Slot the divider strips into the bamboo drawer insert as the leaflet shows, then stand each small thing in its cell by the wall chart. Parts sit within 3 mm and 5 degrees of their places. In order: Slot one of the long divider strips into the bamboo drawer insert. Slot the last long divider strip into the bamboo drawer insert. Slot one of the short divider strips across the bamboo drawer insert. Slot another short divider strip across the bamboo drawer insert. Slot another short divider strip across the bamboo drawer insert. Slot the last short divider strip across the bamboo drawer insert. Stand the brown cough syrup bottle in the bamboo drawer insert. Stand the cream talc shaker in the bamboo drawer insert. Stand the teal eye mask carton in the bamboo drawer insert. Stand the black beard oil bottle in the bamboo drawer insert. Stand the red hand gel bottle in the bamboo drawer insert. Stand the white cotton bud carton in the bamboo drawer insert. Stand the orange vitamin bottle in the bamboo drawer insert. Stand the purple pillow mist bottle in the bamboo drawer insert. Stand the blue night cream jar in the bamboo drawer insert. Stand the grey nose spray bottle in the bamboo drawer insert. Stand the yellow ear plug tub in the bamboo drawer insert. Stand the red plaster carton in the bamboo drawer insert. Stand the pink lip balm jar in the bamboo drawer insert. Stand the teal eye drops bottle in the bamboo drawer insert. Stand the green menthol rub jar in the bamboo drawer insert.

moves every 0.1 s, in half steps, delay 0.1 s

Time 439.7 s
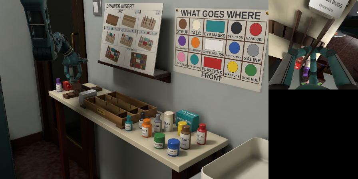C518 R412603621500600500415500447000t500488653i506503651m494503651e402549545

R552482453498538499500
R559492443498540499500
R566500435498540499500
R569506430498540499500
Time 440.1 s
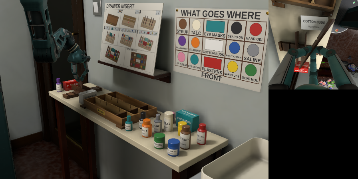C518 R423599611501600499404500472000t500488653i506503651m494503651e404550541

R571510429500540500500
R572512427500540500500
R572514427501538498500
R571512429499538497500
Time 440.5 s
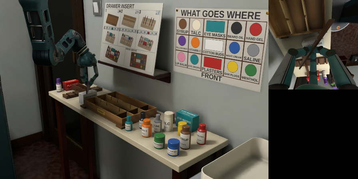C518 R438601596500600499400500501000t500488653i506503651m494503651e406552533

R568510432499540497500
R567506433500540500500i477486482m523486482
R569504434500540500500
R569502437499540497500
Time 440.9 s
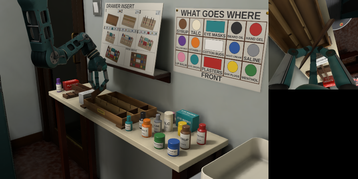C518 R453603582500600500404500529000t500488653i506503651m494503651e407552528

R570502440499540497500
R574500442500538500500
R576498443500538500500
R573498443498538499500
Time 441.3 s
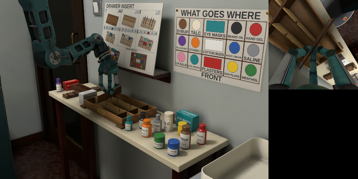C518 R468603569500600501417499555000t500488653i506503651m494503651e411552528

R569502451498536499500
R555510461498528499500
R536514474498520499500i478486482m522486482
R518510487t500524486i478486482m522486482
